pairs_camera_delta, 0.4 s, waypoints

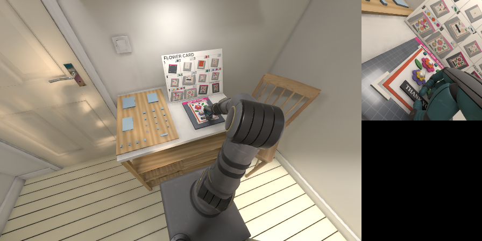R 163 -20 754, 0 64 77, -29 -74 61, 5, tips 15 25 90, 16 50 92, 6 37 59. Base. Head -18 50. Camera 578, 0 -64 -77

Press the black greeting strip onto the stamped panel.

position x=+0 y=-2 z=-2 grip=-5 thumb thumb_x=+0 thumb_y=+4 thumb_z=-2 index index_x=+1 index_y=-3 index_z=-2 middle middle_x=+0 middle_y=+0 middle_z=-3 | base forward=+0 left=+0 turn_left=+0.0 | head pan=+0.1 tilt=+0.0
